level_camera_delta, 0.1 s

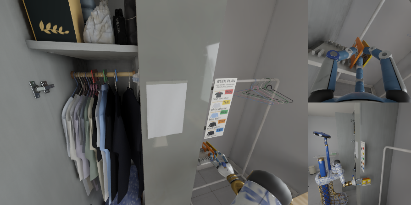R 439 606 589, -17 -14 98, 99 -2 17, 20, tips 0 -18 147, 16 9 146, -16 9 147. Base. Head -24 19. Camera 1659, 0 32 95, 100 0 0

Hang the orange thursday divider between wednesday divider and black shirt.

R499500501500500500494t500504500i497498500m504499500 B500500500
